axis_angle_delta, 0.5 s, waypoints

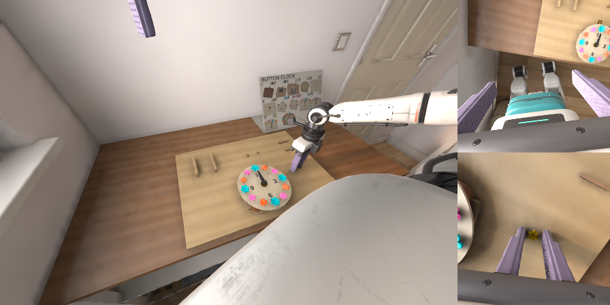R 305 -542 34, 0 0 -100, -3 -100 0, 29. L 340 -30 531, 0 0 -100, 0 -100 0, 128. Base. Camera 136 -49 542, 57 -43 -70, -60 -80 0

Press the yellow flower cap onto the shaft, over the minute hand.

right position: 0.0 0.0 -0.2; rotation: -0.45 -0.86 -0.23 0.1; gripper: 1.0
left position: 0.0 0.0 0.0; rotation: 0.93 0.37 -0.05 0.1
base: -0.1 0.0 0.0
